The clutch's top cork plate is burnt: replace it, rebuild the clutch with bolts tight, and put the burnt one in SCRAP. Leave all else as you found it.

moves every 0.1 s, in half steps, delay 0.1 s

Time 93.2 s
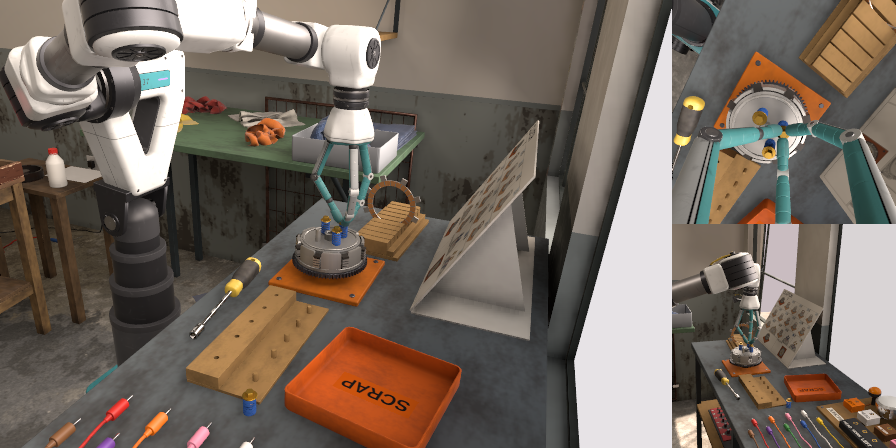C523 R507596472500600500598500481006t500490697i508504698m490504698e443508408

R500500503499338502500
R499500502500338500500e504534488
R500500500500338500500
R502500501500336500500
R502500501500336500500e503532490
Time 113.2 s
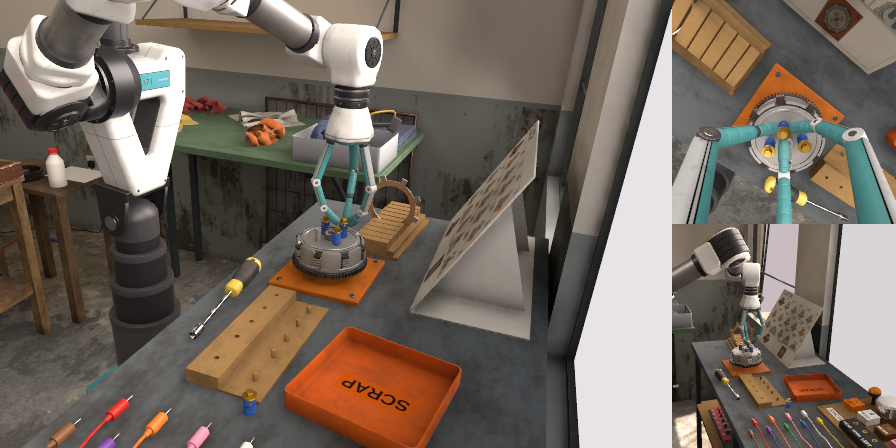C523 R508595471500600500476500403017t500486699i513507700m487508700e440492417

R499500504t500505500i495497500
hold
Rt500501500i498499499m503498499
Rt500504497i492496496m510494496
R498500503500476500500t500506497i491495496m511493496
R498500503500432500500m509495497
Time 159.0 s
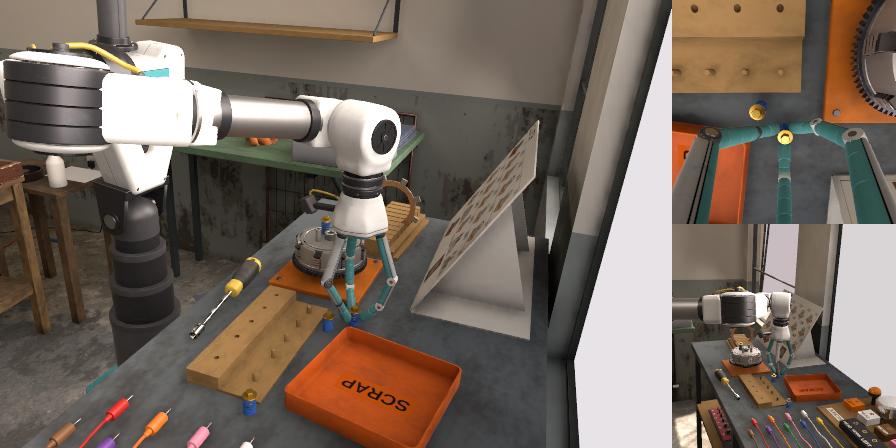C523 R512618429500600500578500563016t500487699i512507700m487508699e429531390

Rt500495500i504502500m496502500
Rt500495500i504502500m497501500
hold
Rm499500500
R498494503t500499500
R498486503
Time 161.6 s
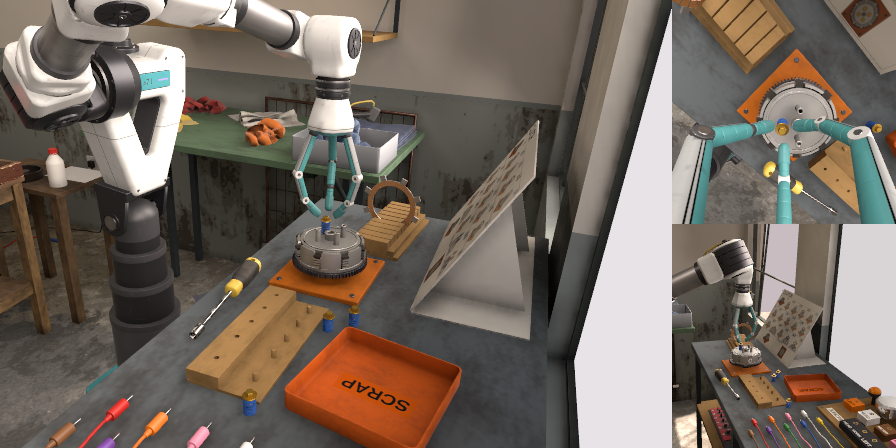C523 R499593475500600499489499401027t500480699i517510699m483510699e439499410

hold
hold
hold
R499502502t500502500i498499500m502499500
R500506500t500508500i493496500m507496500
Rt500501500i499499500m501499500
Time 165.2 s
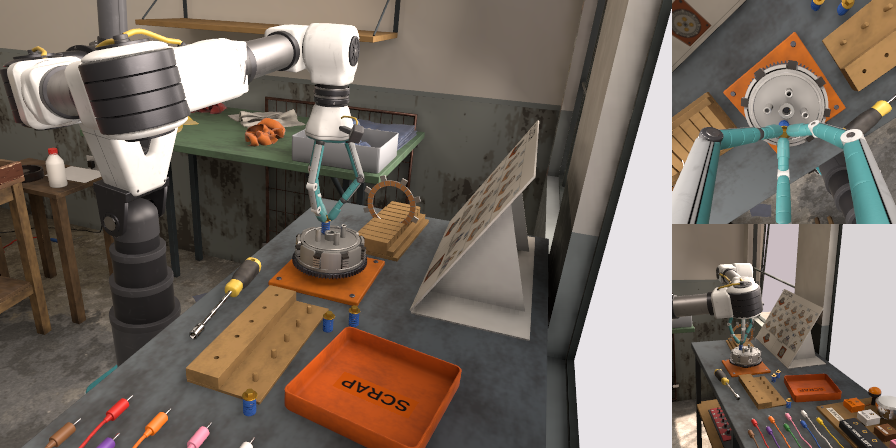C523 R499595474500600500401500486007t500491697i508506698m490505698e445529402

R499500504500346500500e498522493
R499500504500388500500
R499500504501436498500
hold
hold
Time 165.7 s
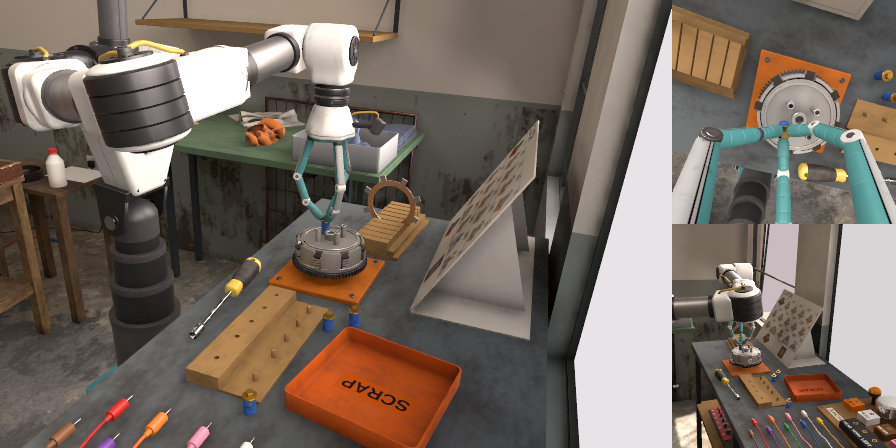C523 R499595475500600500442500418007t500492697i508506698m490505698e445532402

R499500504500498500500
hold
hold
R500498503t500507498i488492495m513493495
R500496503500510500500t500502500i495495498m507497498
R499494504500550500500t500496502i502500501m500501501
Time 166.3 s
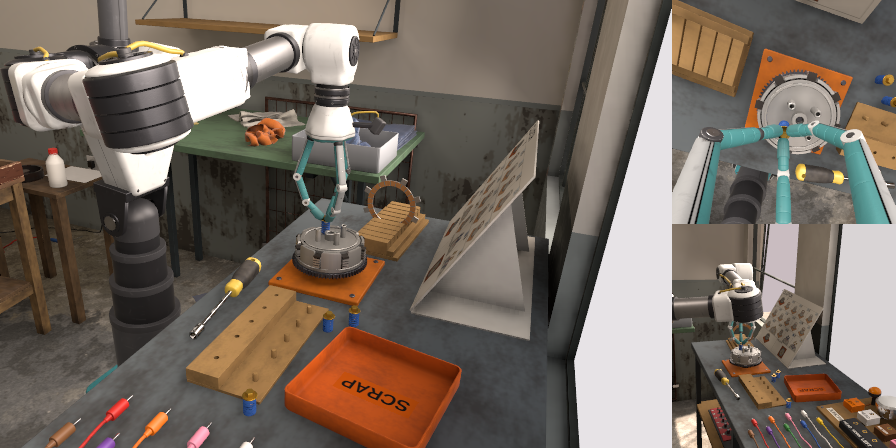C523 R499595475500600500444500417007t500491697i508506698m490505698e445532402

R499492504500598500500t500494502i505501502m497503501
R499492504500638500500i506502502e492480497
R500494503500654500500i504502501e493472499
R499496502500660500500i501501500
R499496502498662499500
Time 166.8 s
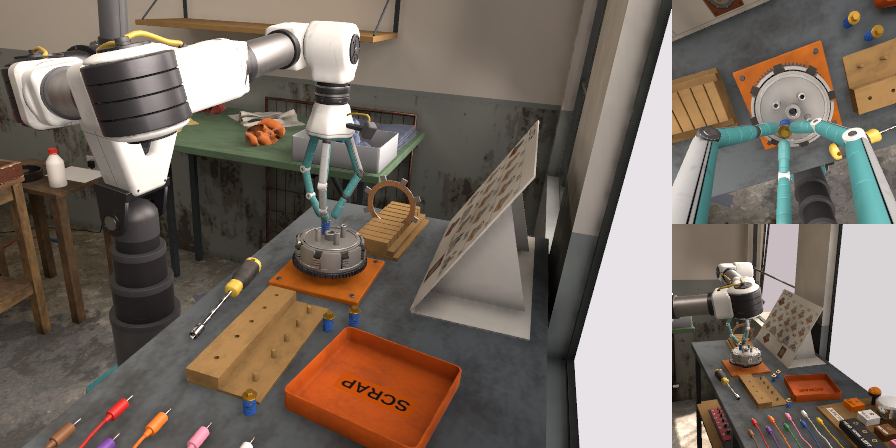C523 R499594475500600500403500476017t500485700i513507700m487508700e445529402

R498498503500662500500e491476498
R498498503500662500500
R498498503500662500500
R499498502500662500500e492472501
R500498503500662500500
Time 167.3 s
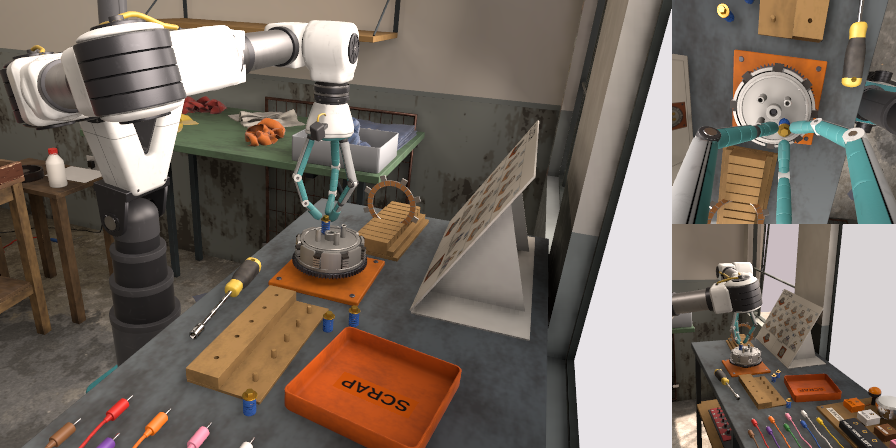C523 R499594475500600500436500577017t500485700i513508700m487508700e444524402

R500498503500662500500
R500498503500662500500e494470505
R499498502500662500500
R499498502500662500500
R498498503500662500500e492472504
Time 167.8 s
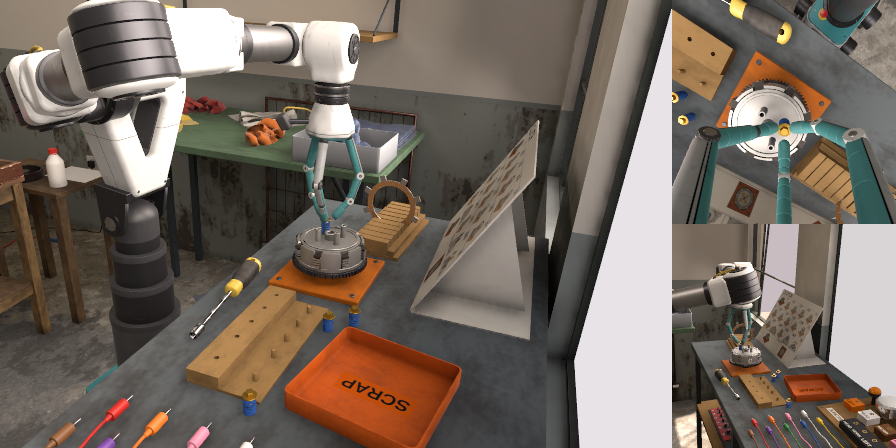C523 R499594475500600500542500591017t500485700i513508700m487508700e443518403

R498498503500662500500
R499498504500662500500e489462507
R500498503500662500500
R500498503500662500500
R499498502500662500500e490464510
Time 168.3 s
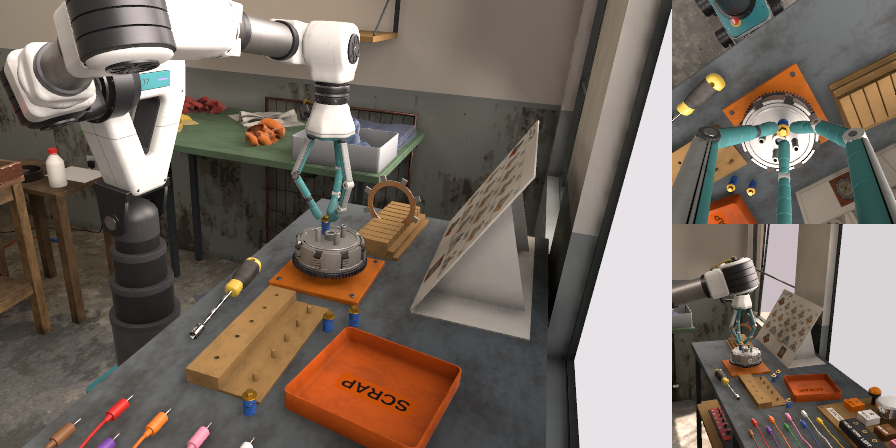C523 R499594475500600500600500502017t500485700i513508700m487508700e441511405

R498498503500662500500
R499496502500662500500
R499498504500662500500e489460514
R500502503500662500500
R500506503498654499500
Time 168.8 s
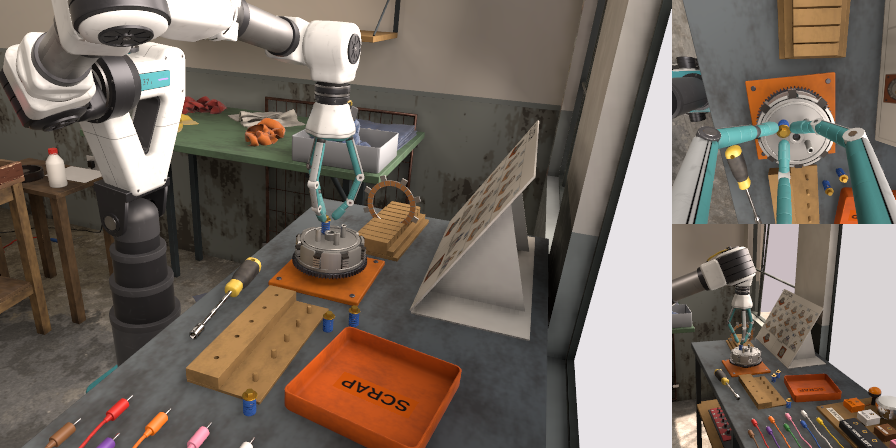C523 R499594475500600500546500411017t500485700i513508700m487508700e440504408

R499506502498614499500
R499504502
R499500502500526500500
hold
Rm501499500
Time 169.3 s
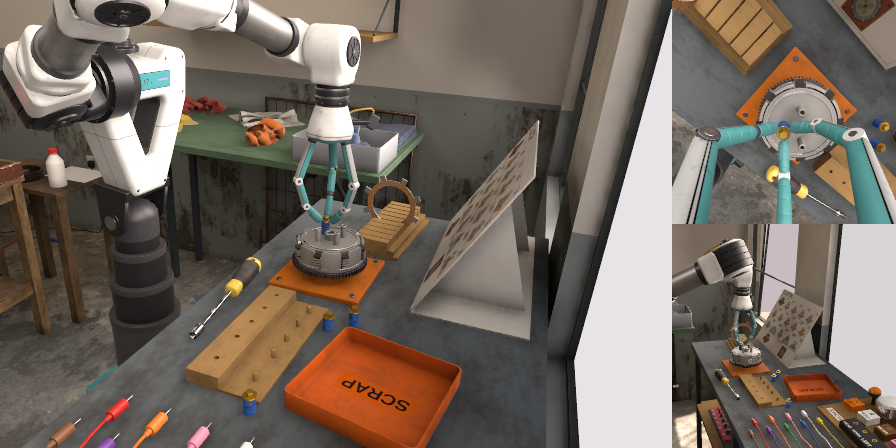C523 R499596475500600500486500401017t500485700i513508700m487508700e439499410

hold
Rt500505500i495497500m500499500
R499500504
R499500504500472500500t500501499i499499499m502499499e498506493
R498502503500426500500t500505498i494496497m509495497
R498500503500380500500t500506497i492495496m511494496e503530482
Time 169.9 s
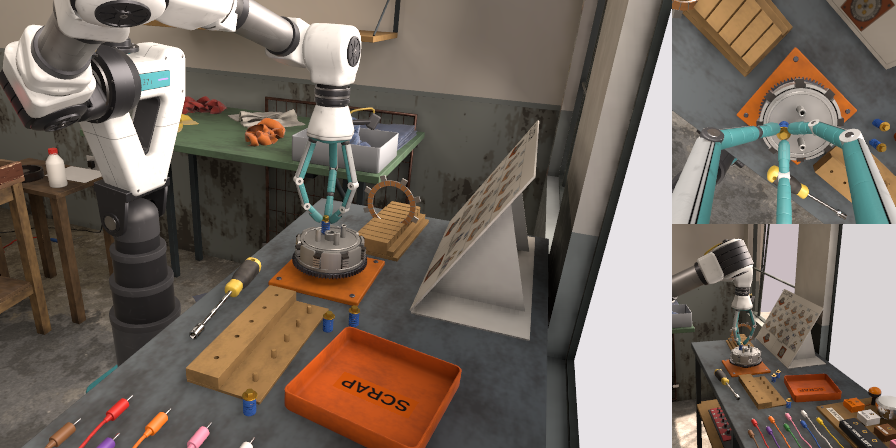C523 R499595475500600500488500401014t500488700i511506700m487508700e439499410

R498500503500352500500
R499502502500342500500t500505499i493496498
R499502502500338500500t500506498i492495497m509496497e506544479
R500502503500336500500t500507498i491494496m511495496
R500502503500336500500t500508498i489494496m512495496
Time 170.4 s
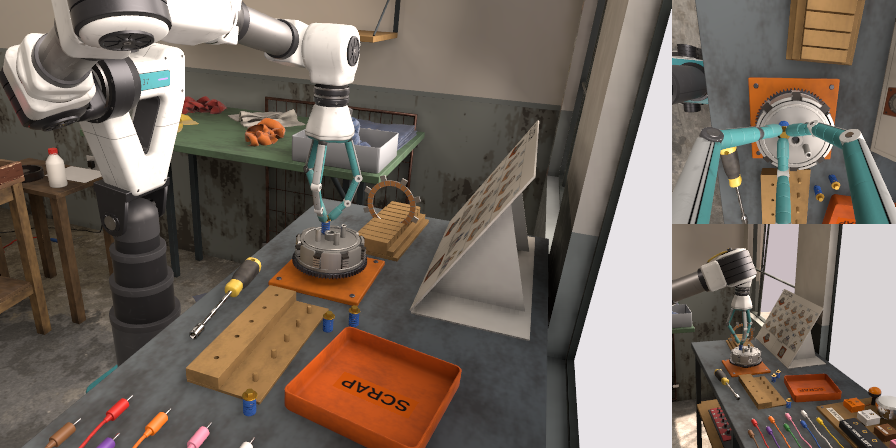C523 R499595475500600500573500431007t500490698i508505698m490504698e440506407

R500502503500336500500t500509497i488493495m514494495e505540484
R502502501500338500500i487492494m515493494
R502502501498338499500t500510496i486491494m516493494
R500502503498338499500e504540485
R500500503500336500500
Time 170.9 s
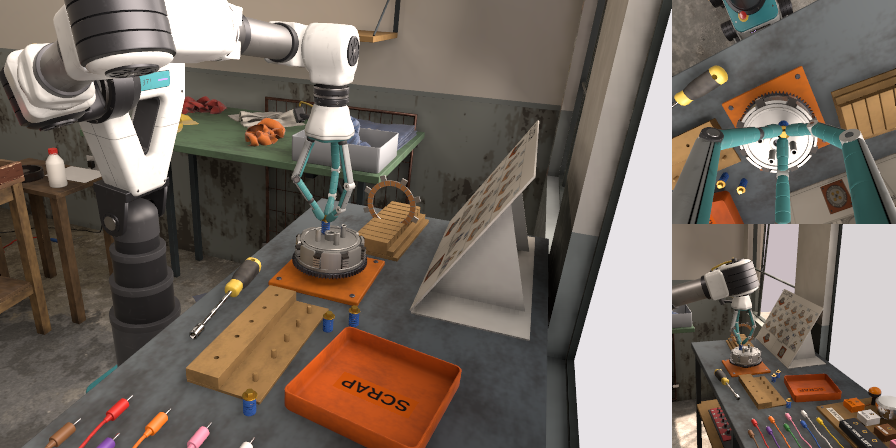C523 R499595475500600500593500535006t500491698i508504698m490504698e442513404

R500500503500336500500e506532492
R500502503500336500500
R500500503500338500500
R500500503498338499500e503532492
R502500504498338499500
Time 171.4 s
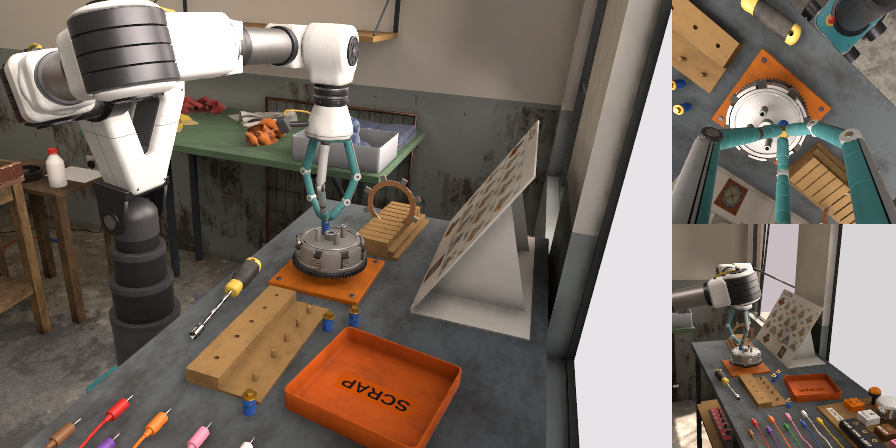C523 R499595475500600500508500600006t500491698i508504698m491503698e443520403

R502500504498336499500
R502500504500336500500e505530496
R502500504500336500500
R502500504500338500500e501526493
R502500504498338499500
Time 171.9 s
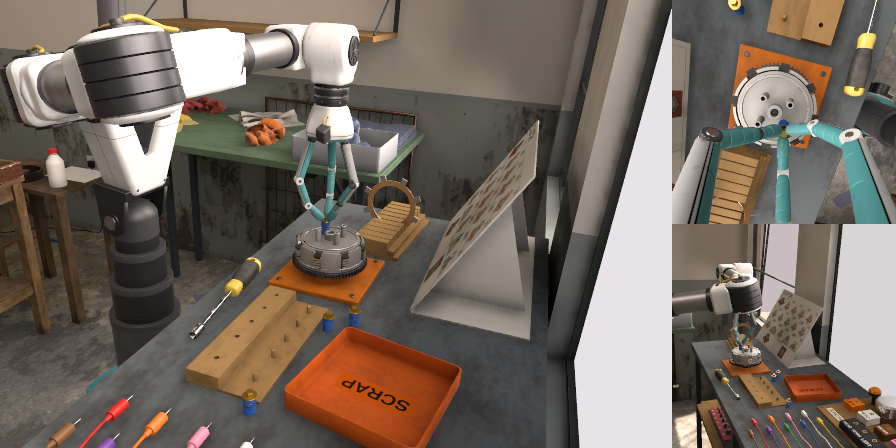C523 R499595475500600500414499551006t500491697i508505698m491504698e444525402

R501500506500338497500e501524496
R499500504501336498500
R499500504500336500500
R500502503500364500500
R499502504500412500500e498512496
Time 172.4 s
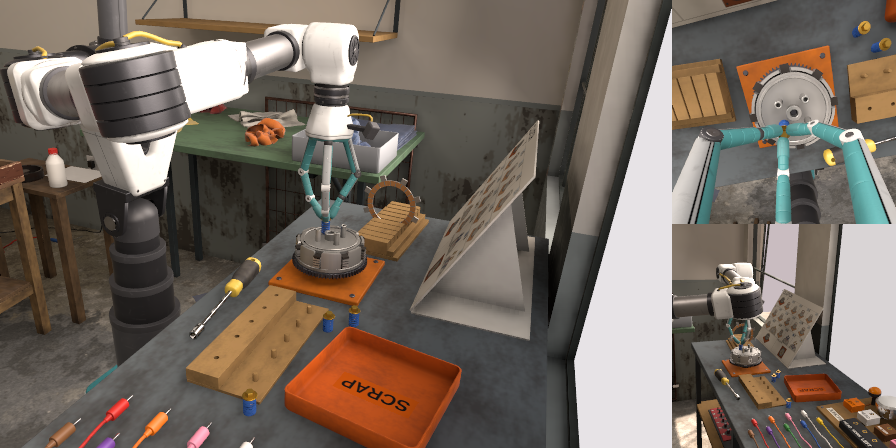C523 R499595475500600500417500445006t500491697i508505698m491504699e445530402

hold
hold
hold
R500502503500498500500
hold
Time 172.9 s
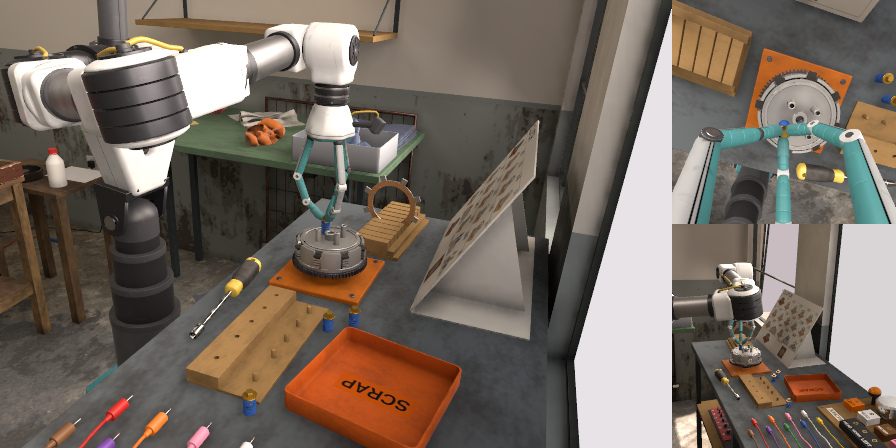C523 R499595475500600500444500417006t500491697i508505698m491504699e445531402

hold
hold
R499500504
R499498504501510498500t500506499i490494496m511495496
R499494504501550498500t500499501i498499499m503500499
R499492504501598498500t500495502i504502501m497503501
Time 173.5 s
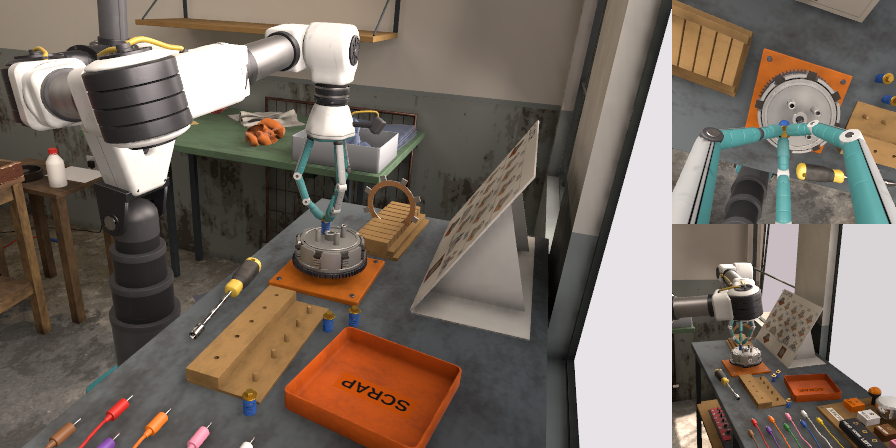C523 R499595475500600500442500418006t500491698i508505699m491505699e445531402

R500492503500638500500t500494502i504502501m496502501e492482497
R500494503500656500500t500495501i504502501m496502501e493474499
R500496503500660500500t500498500
R499498502500662500500
R498498503500662500500t500501500m501500500e491474498
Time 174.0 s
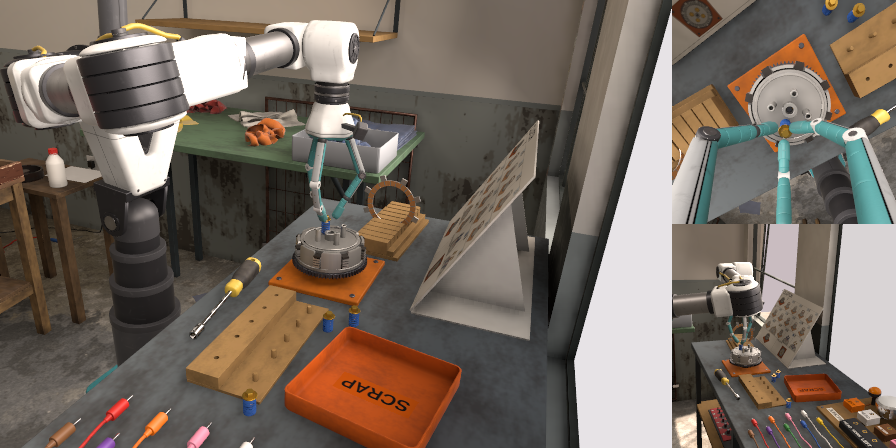C523 R499594475500600500400500498017t500485700i513507700m487508700e444527402

R498498503500662500500
R498498503499662502500
R500496503500662500500e493474502
R500498503500662500500
R500496503500662500500
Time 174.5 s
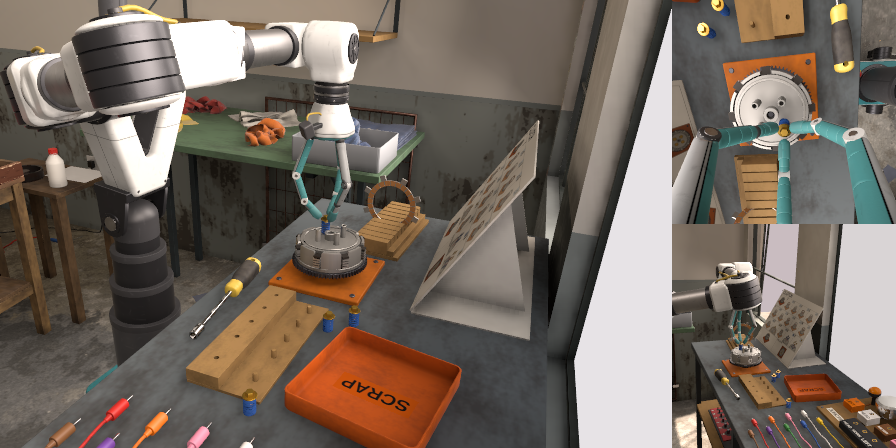C523 R499594475500600500455500589016t500486700i513507700m488507700e443522402

R498500503500662500500e492470504
R499498502500662500500m499500500
R499498502500662500500e489460507
R498496503500662500500
R499498504500662500500
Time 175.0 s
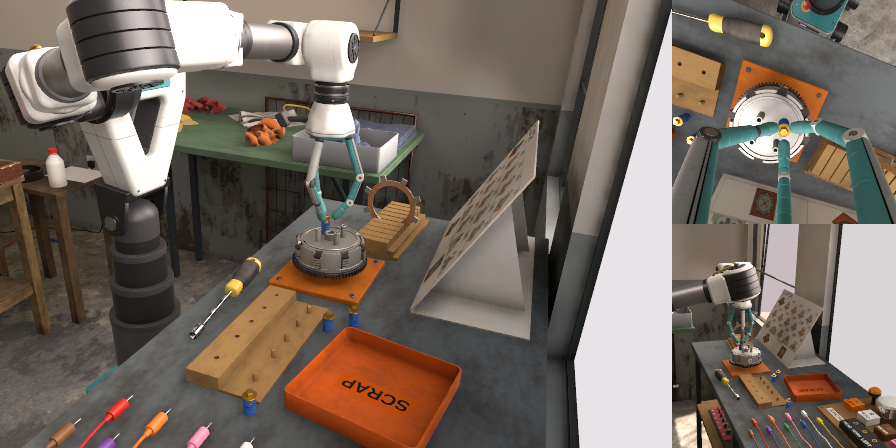C523 R499594475500600500561500579017t500486700i513507700m487507700e442516404

R500498503500662500500e491470505
R500498503501662498500
R499498502501662498500e490464510
R498498503500662500500
R499498502500662500500e489458514
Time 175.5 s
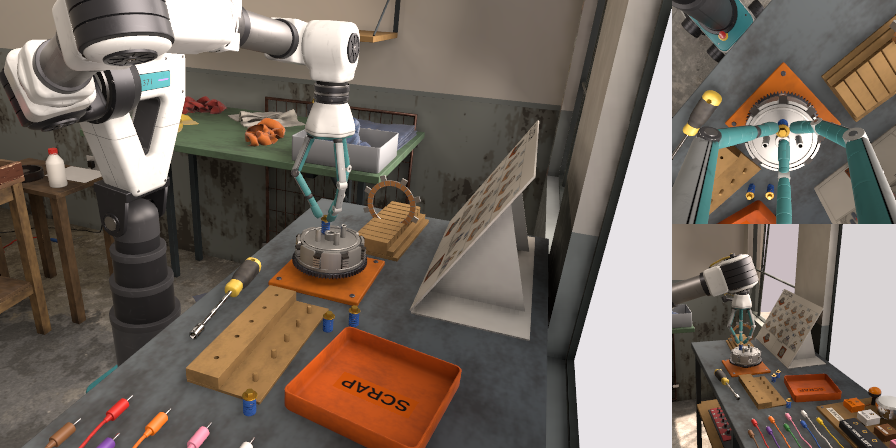C523 R499594475500600500598500480017t500486700i513507700m487508700e441509406

R499498502500662500500
R499498502500662500500e489458517
R498502503500662500500
R499506504500654500500e493462519
R500508503500612500500
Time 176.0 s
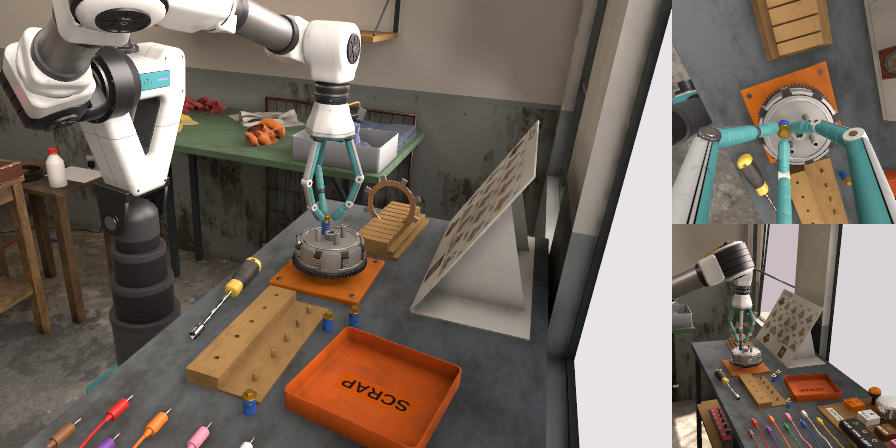C523 R499595475500600500524500403017t500486700i513507700m487507700e439500409

R500504503500564500500
hold
Rm501499500
R498498503498502499500
hold
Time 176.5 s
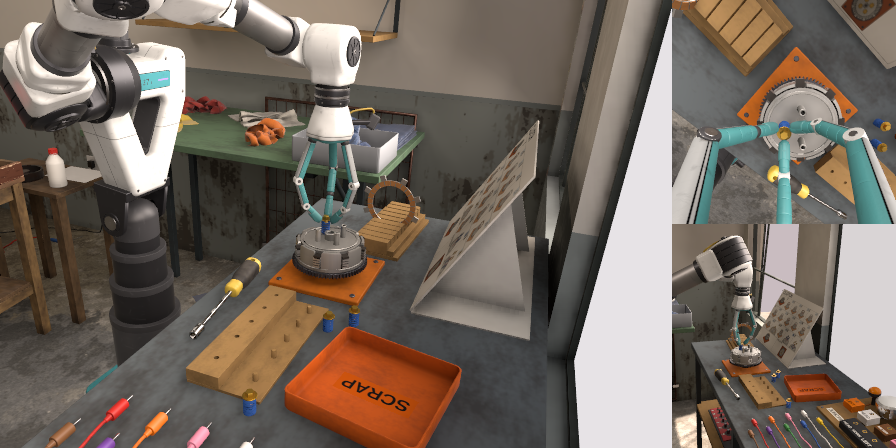C523 R499595475500600500486500401017t500486700i513507700m487508700e439497411

hold
Rm501499499
R500500503t500505500i495498500
hold
Rt500501500i499499500
R499500502t500505498i494496497m508495498
Rt500507497i491495496m510494497
hold
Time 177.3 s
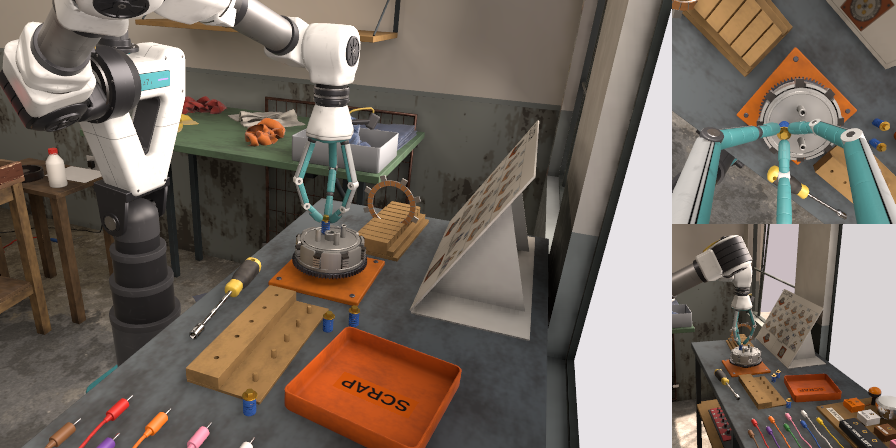C523 R499595475500600500486500401012t500488700i511506699m488507699e438496412

R499502502500474500500t500506498i493496498
R499502502500426500500t500506498i492496497m508495497
R499502502500380500500t500507498i491495497m510495497e506538479
R499502502500352500500t500508497i490494496m511494496
R499502502500340500500t500509497i489493495m513494495
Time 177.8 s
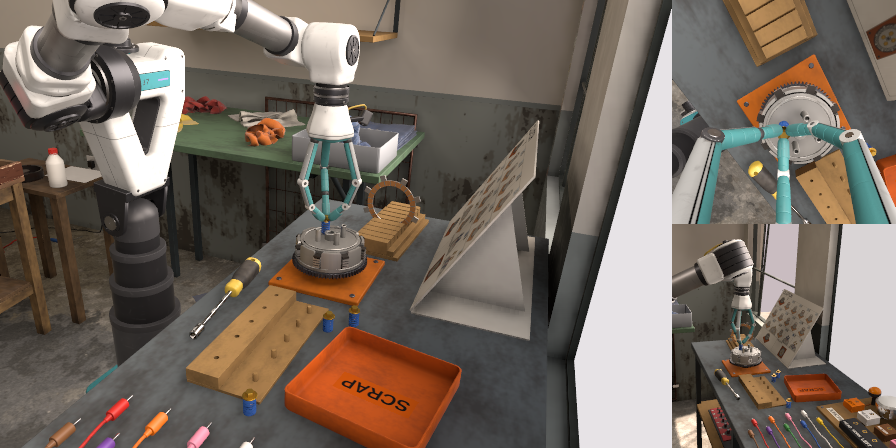C523 R499595475500600500526500403007t500491698i507505698m490505699e439499410

R499502502500336500500t500510497i488492495m514493495e507546478
R499502502499336502500t500511496i486492494m516492494
R499502502499336502500
R500502500500336500500e506544482
R500502500500336500500
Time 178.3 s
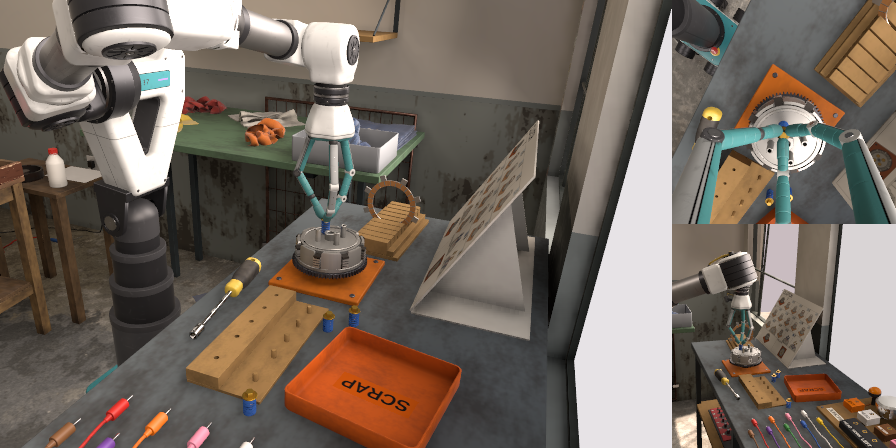C523 R499595475500600500598500480006t500491698i507505698m490504699e441507406

R500502500500336500500
R502502501500338500500e505540486
R503502500500338500500
R503502500500336500500e505532491
R504502501498336499500
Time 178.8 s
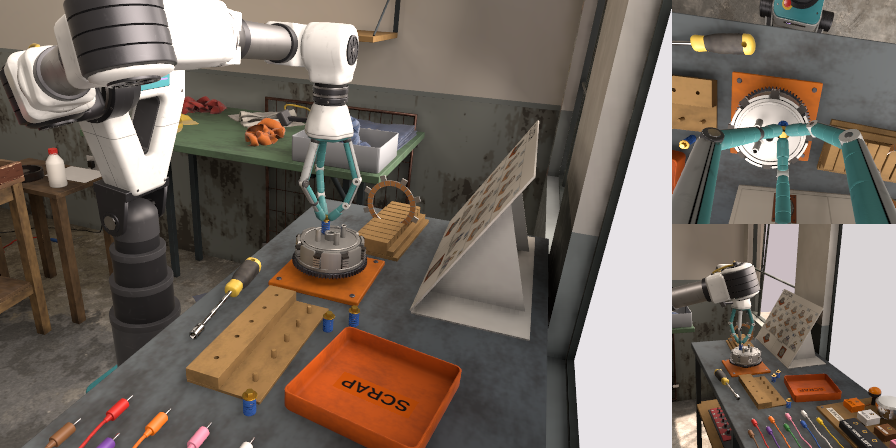C523 R499595475500600500561500580006t500491698i508504698m490504699e442515404

R503502502498336499500
R503502502498336499500e505532494
R503502502500336500500
R505502504500336500500
R504502505500338500500e503534492
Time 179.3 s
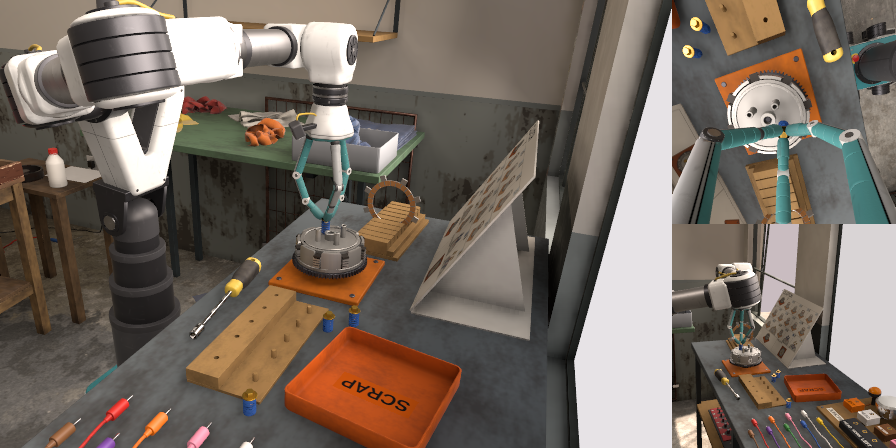C523 R499595474500600500454500589006t500491698i508505698m490504699e443521402

R504502505500336500500
R502502507498336499500e502526494
R501502506498336499500
R501502506500336500500
R501502506500336500500e499530492
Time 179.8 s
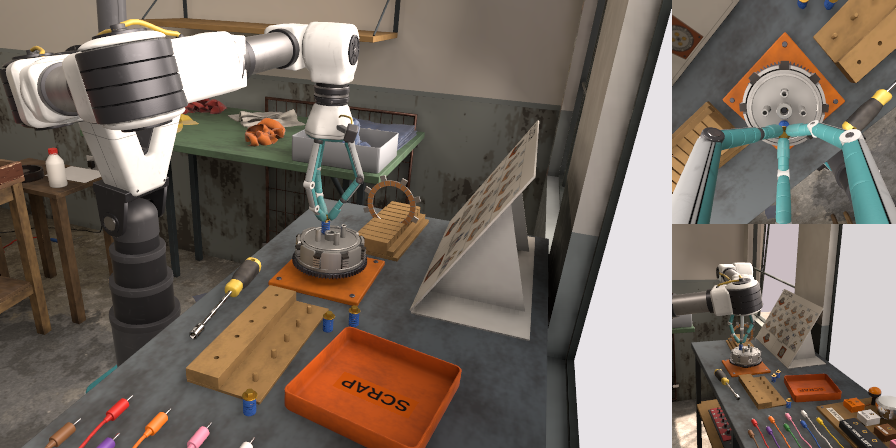C523 R499595474500600500400500498006t500492698i508505698m490505699e444526402

R501502506500336500500
R498502506501364498500
R499502504500410500500
hold
R499502504500484500500
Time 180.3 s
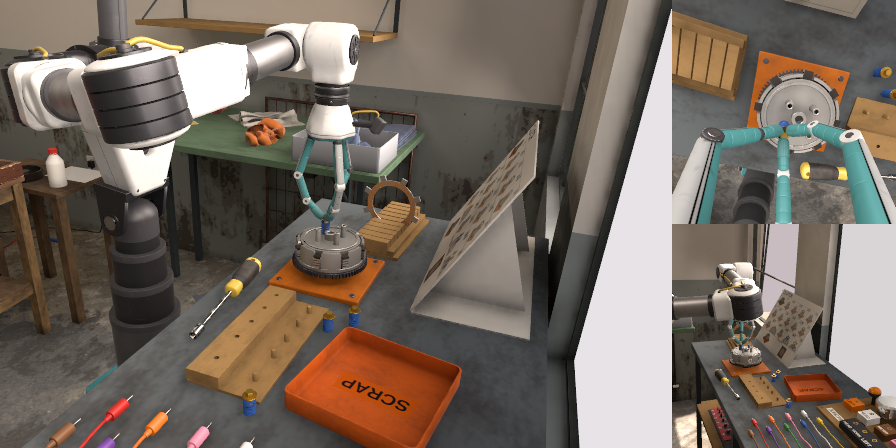C523 R499595474500600500441500419006t500492698i507505698m490505699e445531402

hold
hold
R498500503i486491494
R498498503500508500500t500507498i491493496m511494496
R498494503500546500500t500499500i499498499m504499499e494486498
R498492503500592500500t500494501i504502501m498502500
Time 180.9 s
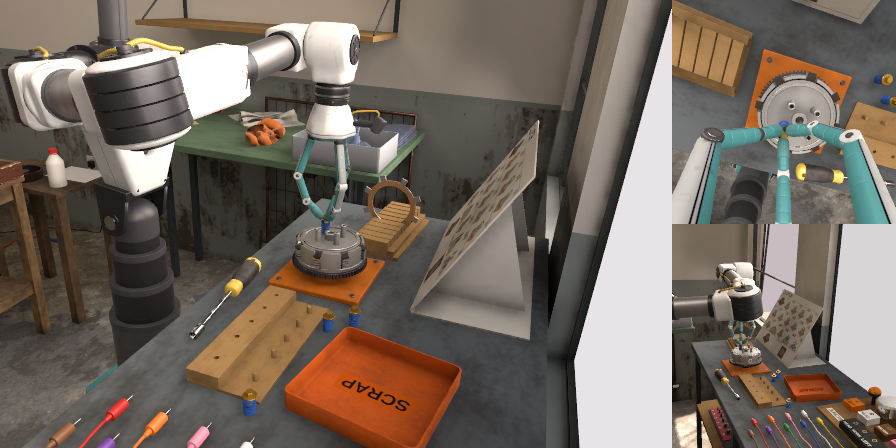C523 R499595475500600500443500418006t500492698i508505698m490505699e445531402

R499492504501628498500t500494502i505503502m497502501
R499494504500644497500t500495501i504503501m496502501e491474498
R500496503500650500500t500499500i502501500m498501500
R499498502500650500500
R498498503500652500500e493478499
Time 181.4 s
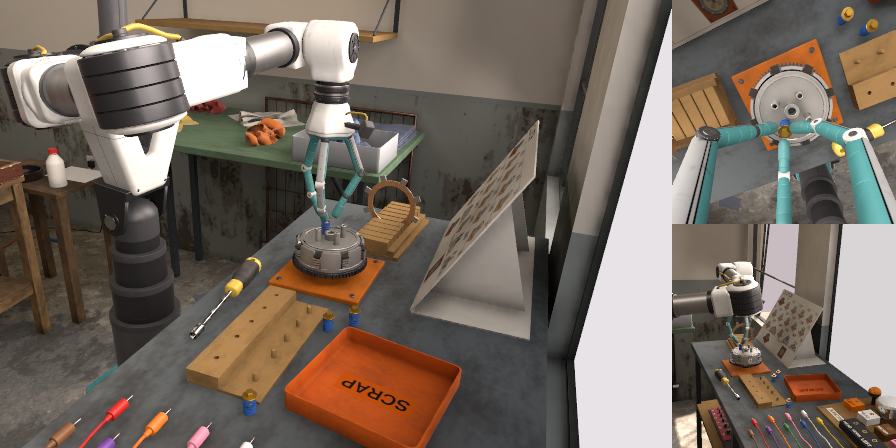C523 R499594475500600500402500482017t500485699i513508700m487508700e444527402

R498498503500652500500
R499498502500652500500m501500500e493474502
R500498503500652500500
R500498503500652500500e493472502
R499498502500650500500
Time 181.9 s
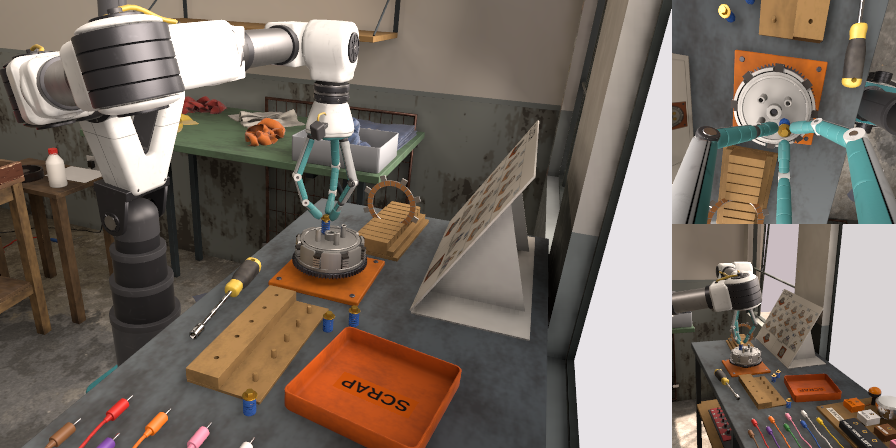C523 R499594475500600500435500576017t500485699i513508699m488508699e443522402

R498498503500650500500e492470504
R498498503500650500500
R500498503500652500500
R500496503500652500500e492468507
R498498503500652500500
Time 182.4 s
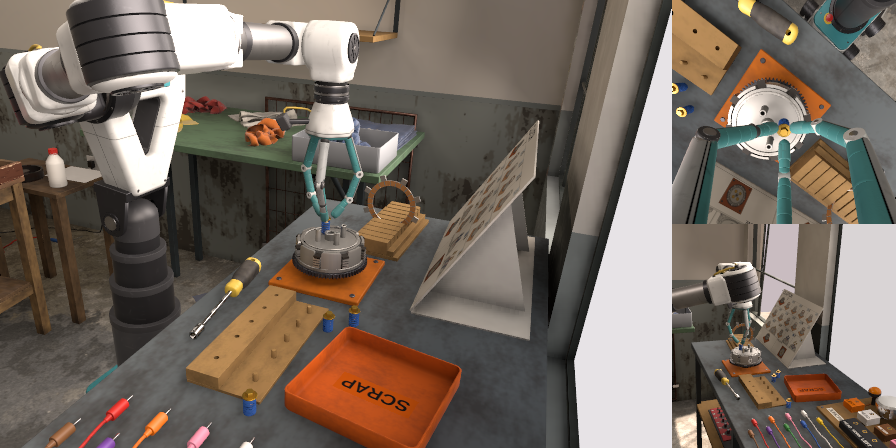C523 R499594475500600500533500594017t500485699i513508699m488508699e442516403

R498498503500652500500
R499500502500652500500e493468509
R500498503500652500500
R500498503500652500500
R499496504500652500500e490466510
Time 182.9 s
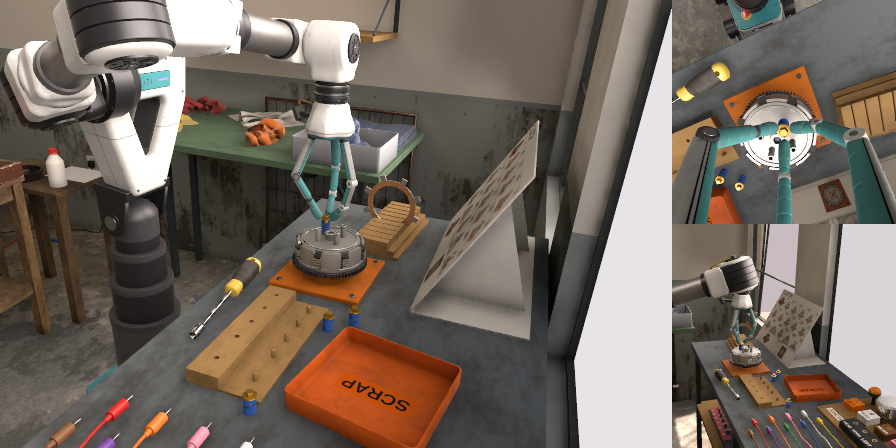C523 R499594475500600500598500518017t500485699i513508699m488508699e441509406

R499498502500652500500
R499498502500652500500e487460513
R499502502498650499500
R498506503498642499500
R499506504498604499500e493472512
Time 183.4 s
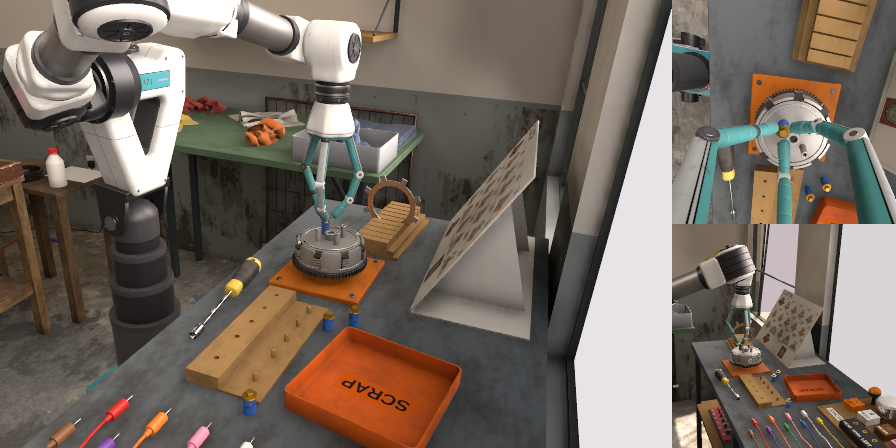C523 R499594475500600500564500424017t500485699i513508699m488508699e439502409

R500504503501560498500
hold
hold
hold
Rt500503499i496497499m503497499
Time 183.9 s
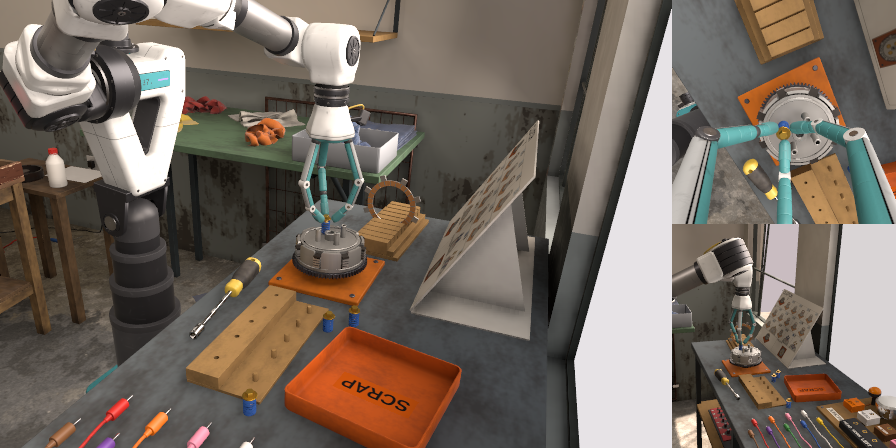C523 R499595475500600500524500403017t500485699i513508699m488508699e439498410

Rt500506498i492495497m507495497
hold
R498498503499476502500t500505499i494497498m508495498
R498500503499432502500t500504499i495497498m507496498
R498500503500388500500t500505499i493496498m508495498e506536482
